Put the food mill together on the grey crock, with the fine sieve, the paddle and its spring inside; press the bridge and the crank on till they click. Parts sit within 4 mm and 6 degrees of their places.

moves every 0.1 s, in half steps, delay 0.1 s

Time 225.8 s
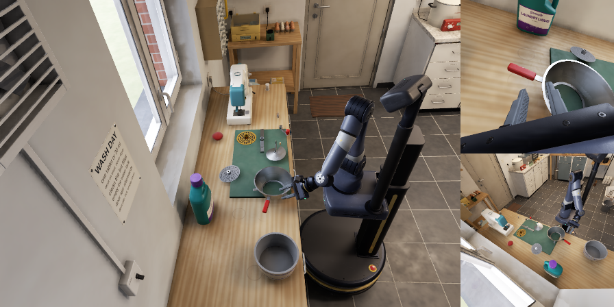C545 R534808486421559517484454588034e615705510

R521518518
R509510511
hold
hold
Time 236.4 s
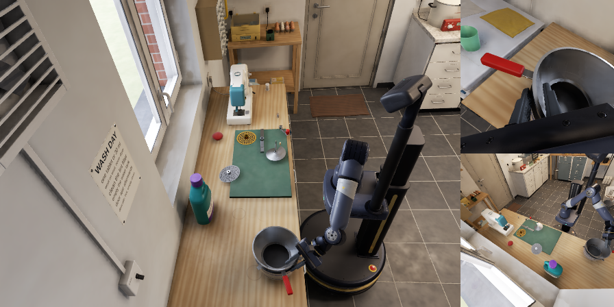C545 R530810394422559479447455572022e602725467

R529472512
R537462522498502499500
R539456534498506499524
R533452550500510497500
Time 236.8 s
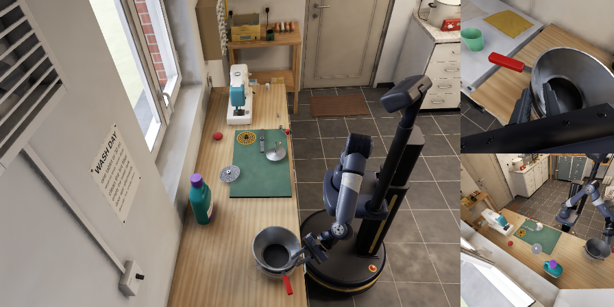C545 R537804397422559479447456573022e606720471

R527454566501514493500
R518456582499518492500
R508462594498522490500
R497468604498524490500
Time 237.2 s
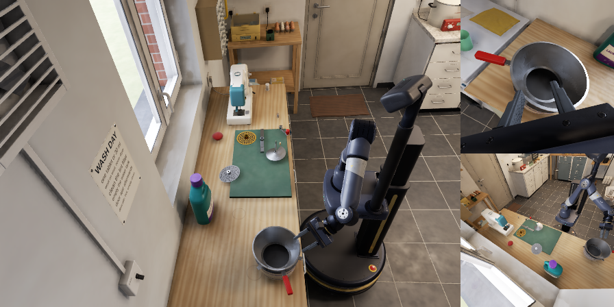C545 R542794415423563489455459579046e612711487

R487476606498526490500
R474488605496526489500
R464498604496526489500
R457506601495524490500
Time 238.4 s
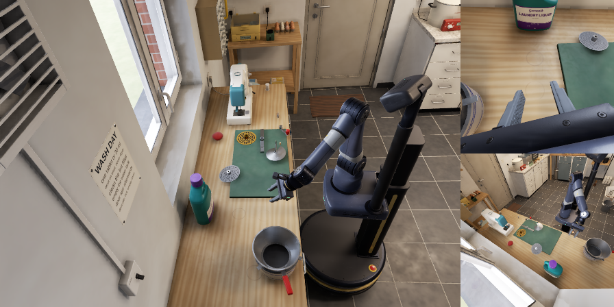C545 R517797477441579518496474597046e610706508

R451514601494526492500
R451514601494526492500
R454514598495524490500
R453514599497524492500
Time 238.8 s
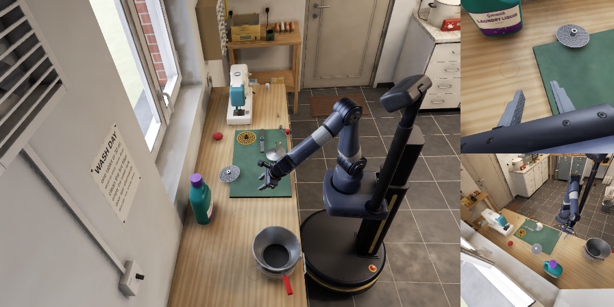C545 R506800498451584524512479597046e603707510

R454514598497524492500
R452514597494526492500
R451516595494526492500
R449522588495524493500
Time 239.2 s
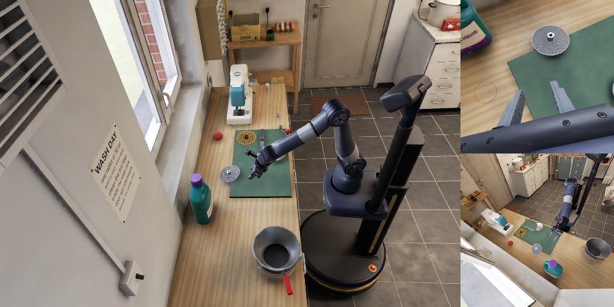C545 R496803519462588529529482594046e592711514

R444528582495524493500
R440536572492524493500
R433544564492526493500
R433548555494524495500
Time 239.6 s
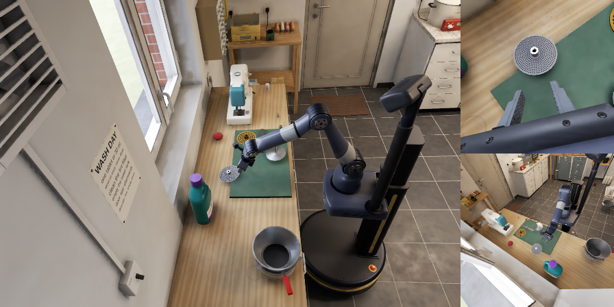C545 R483810536473591530544484588046e576718518

R432550550493522496500
R443544541494520498500
R455534530494516498500
R467522522496512499500
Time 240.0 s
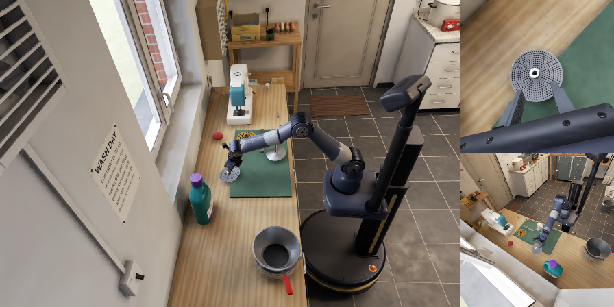C545 R469821545481594529558486580046e559732523

R481512515497506500500
R493506508
hold
R503498500
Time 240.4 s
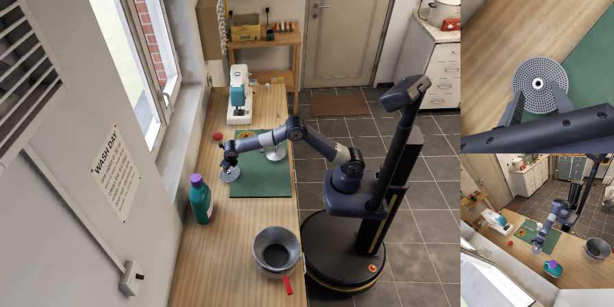C545 R465824548483594528561488578046e553739525

hold
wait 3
R503498497
hold
R503498500
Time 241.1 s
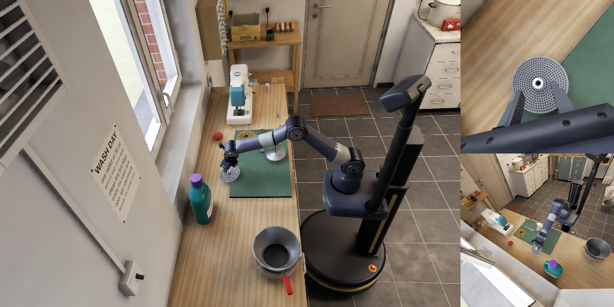C545 R465823548483594528561488578046e554739525

R502498501500502500500
R502498501
R502504501
R502510504500500503500
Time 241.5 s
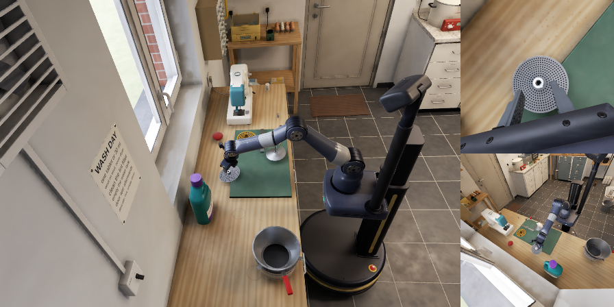C545 R465823548483594528561487578046e553739525

R501520508
R499532513500500503500
R497538513
R497534513502500501500
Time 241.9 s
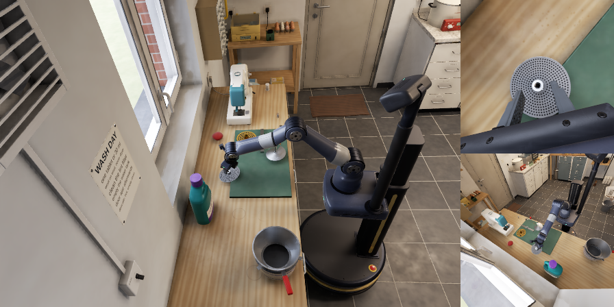C545 R464829550482594529562488578046e552741526

R496524510
R499516507
R500508503
hold
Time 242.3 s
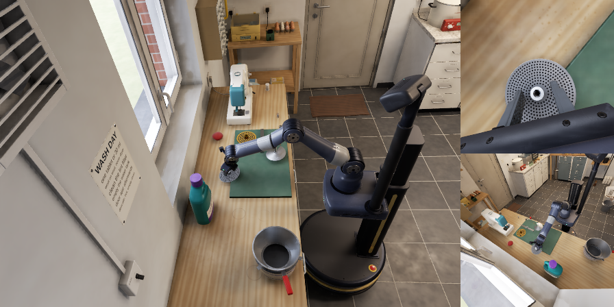C545 R463834551481594529562488578046e550744527

hold
R502498501500500500460
R502498501500500500460
R502498501500500500460
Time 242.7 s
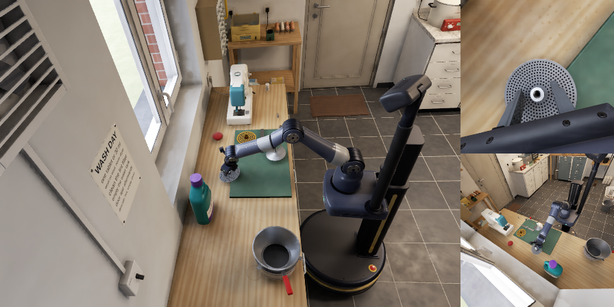C545 R463835551481594529562488578039e550744527

R503498500499500502465
hold
R503498500500500500500
hold
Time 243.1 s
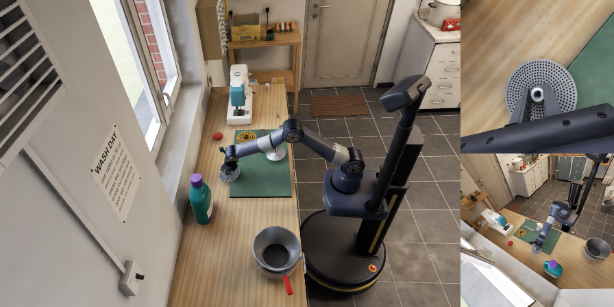C545 R463834551481594529562489578021e550743527

hold
hold
R502492501
R502484501
R502470501
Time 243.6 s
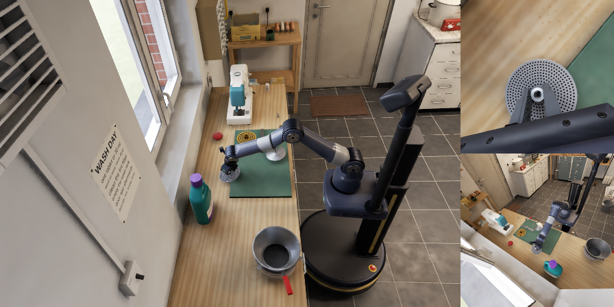C545 R463834551481594529562488578021e550743527

R501456498
R504444493
R507438483500498500500
R516436466500494503500
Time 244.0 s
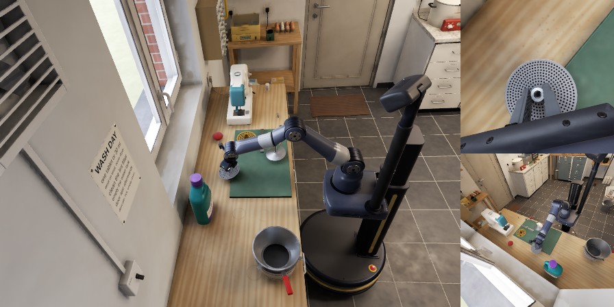C545 R464826551481594529562488578021e553740526

R524440449500492503500
R529446430500490503500
R533454417500488503500
R538460405500486503500
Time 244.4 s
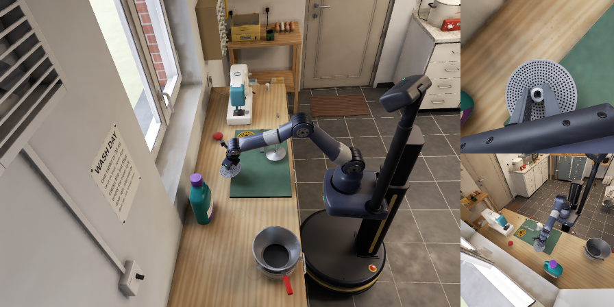C545 R468813540478593528557489581021e560731521

R539468404500486503500
R540474400499484504500
R543478397499484504500
R544482398497486503500
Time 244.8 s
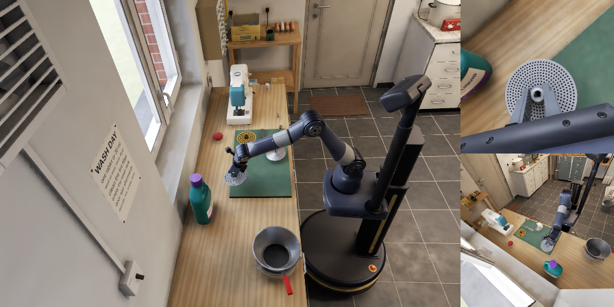C545 R477806516471592525547491588021e573721511

R542484401497486503500
R542482398499486504500
R543482397499486504500
R543484397497486503500
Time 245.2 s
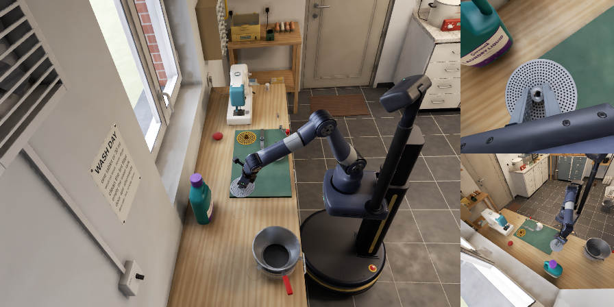C545 R485803497466592522539492592021e579718506

R542484398496486505500
R542484398496484505500
R542482398499484504500
R542482398499486504500
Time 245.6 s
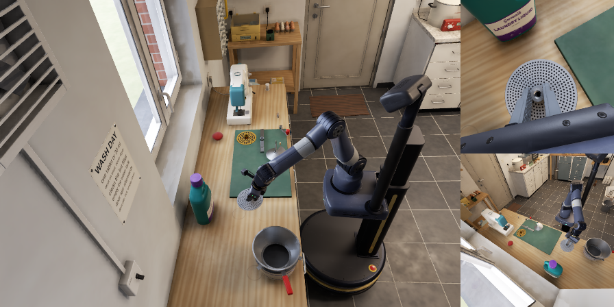C545 R494800474461591516529495596021e586715500

R543484397499486504500
R543484399497486503500
R542486401497486503500
R540488400497484503500
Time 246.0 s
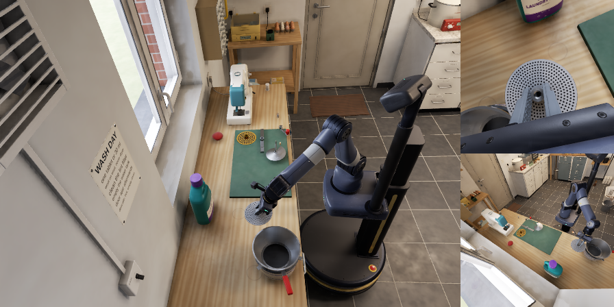C545 R504796449457589511518496598021e591716491

R543494397498484506500
R542502401496486505500
R539508407497486503500
R533510420497488503500
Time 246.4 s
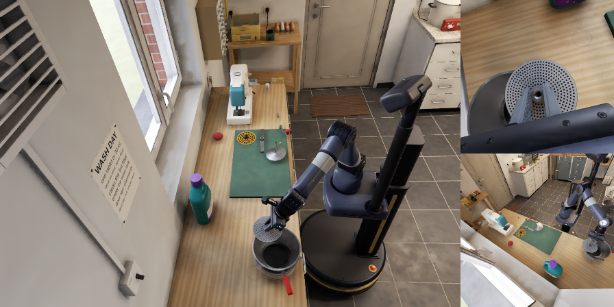C545 R511796429453588506508498600021e593717485

R528510434497490503500
R518506458496492502500
R512504474
R506502490
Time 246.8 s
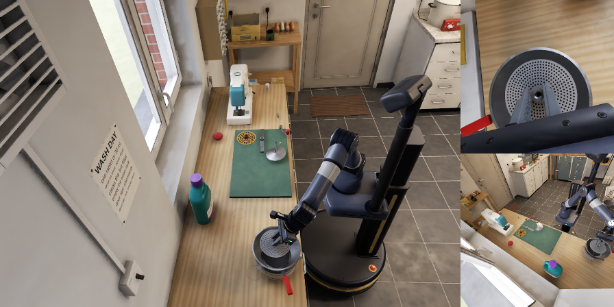C545 R517798415451587501500500600021e594720478

hold
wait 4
R500498503
hold
hold
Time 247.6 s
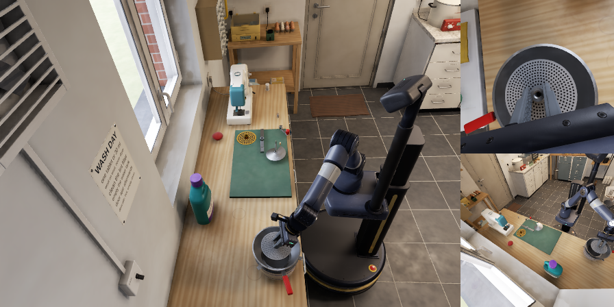C545 R518798413451587500500500600021e594721477

hold
R502510504
R502528504500500503500
R502548504
R503560503
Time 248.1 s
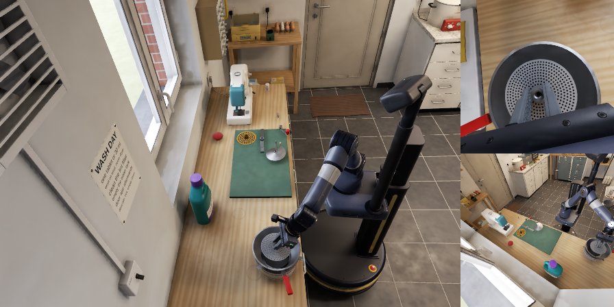C545 R518804413450587500500500600021e593722476

R503562503
R503554503
R502542501
R502530501
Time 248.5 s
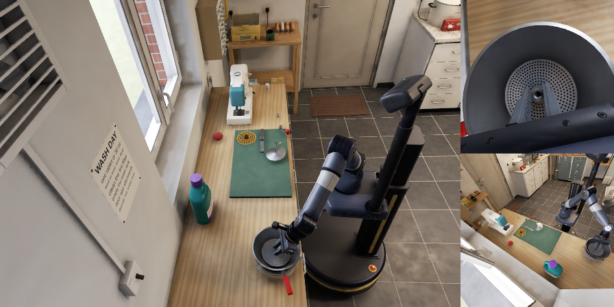C545 R518816414450587500500500600021e591724474

R502522501
R502516501
R500512503
R500508503
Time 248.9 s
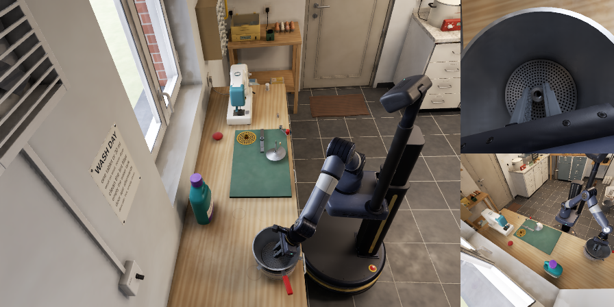C545 R518820413450587500500500600021e590726472

hold
hold
R502498501
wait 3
R500498503500500500521
hold
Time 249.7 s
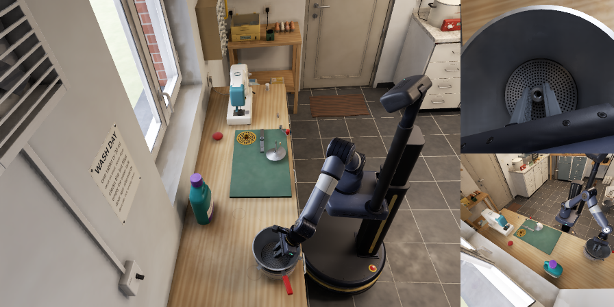C545 R518821413450587500500500600023e590726472

hold
hold
hold
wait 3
R503494503
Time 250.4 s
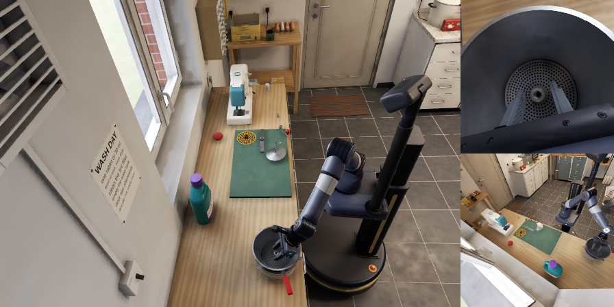C545 R518821414450587500500500600042e590726472

R504486501
R507470501
R509456502
R510440504
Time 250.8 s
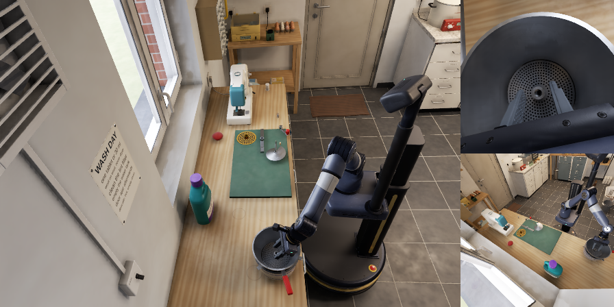C545 R519816413450587500500500600042e591725473

R510434506502500501494
R513434519500502503500
R514446536500508503500
R512458559500512503500
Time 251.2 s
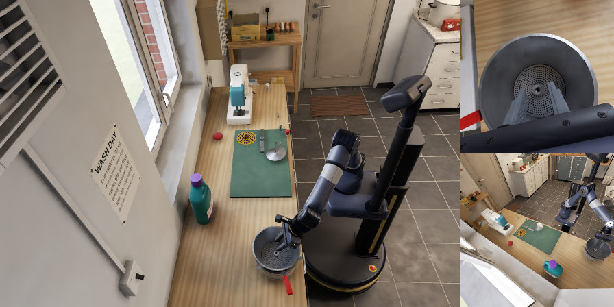C545 R522802417449586501502500600036e596719480

R511472579502516504500
R512484598502520507500
R513494610501522508500
R512498614502522507500
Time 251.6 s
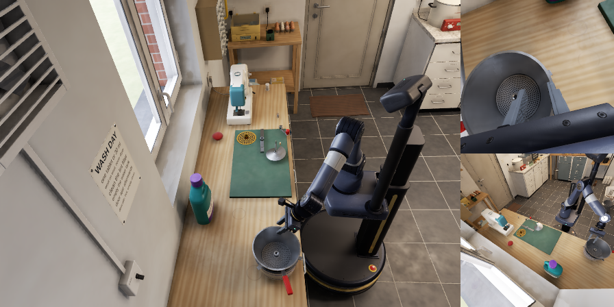C545 R524798434446584508514499599036e601713488

R512498614502522507500
R513496615502524507500
R513496618502524507500
R513498618505524507500
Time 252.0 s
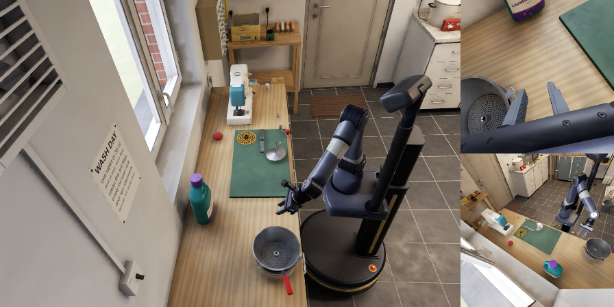C545 R526798459444581518530500595036e607708500

R513498618505524507500
R512496617505524507500
R512496620505524507500
R515498617505524507500
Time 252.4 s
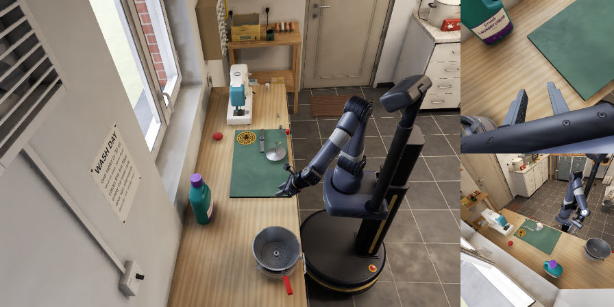C545 R529798484444577530547500588036e614705510

R516498618505524507500
R513498615505524507500
R513500618506524505500
R513504618506524505500
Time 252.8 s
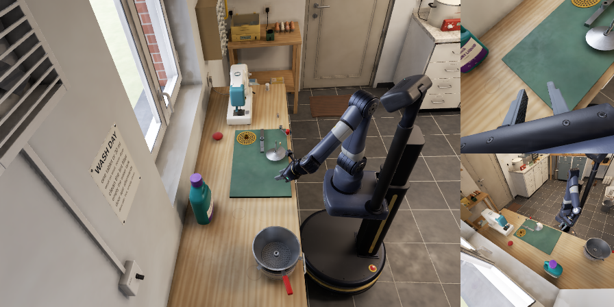C545 R532798512447573543563500578036e623704519

R513508618508524507500
R513512618508524507500
R513516615506524505500
R515520617506524505500
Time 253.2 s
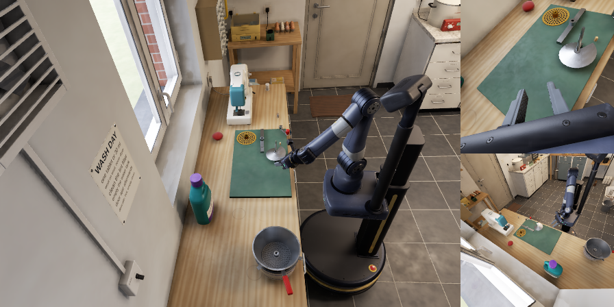C545 R536801538453569555576500565036e624704520

R516520612507522504500
R515520614507522504500
R514520611507522504500
R512518593507520504500
